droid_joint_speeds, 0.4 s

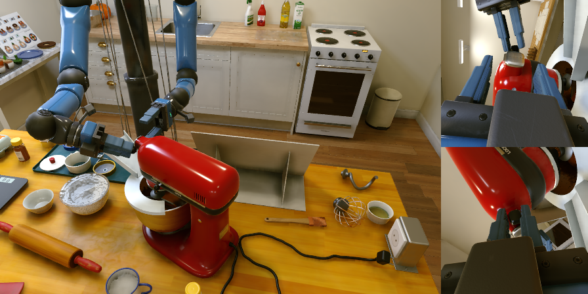R joints 12 48 53 66 -89 29, 741 -149 315, 28 88 -39, -38 -27 -88, 20. L joints -20 14 95 49 -27 -135, 657 -81 314, 76 -65 0, 0 0 -100, 60. Torso joints 838. Base. Camera 1471 -150 837, -75 29 -60, 35 94 1

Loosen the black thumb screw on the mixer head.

[0.06, -0.15, -0.28, 0.83, 0.27, -1.05, 1.00, 0.00, 0.00, 0.00, 0.00, 0.00, 0.00, 0.37, 0.000, 0.000, 0.000, 0.000]
